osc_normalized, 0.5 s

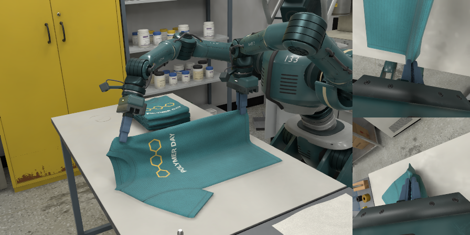R 683 -8 922, 43 30 -85, -1 -94 -34, 4. L 265 -6 920, 0 -1 -100, 0 -100 1, 4. Base. Camera 962 920 1348, -41 -84 -36, -89 46 -5

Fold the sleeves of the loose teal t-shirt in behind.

[-0.001, -0.262, -0.212, -0.005, 0.040, 0.009, 1.00, 0.004, -0.266, -0.215, 0.000, 0.000, 0.000, 1.00, 0.000, 0.000, 0.000]
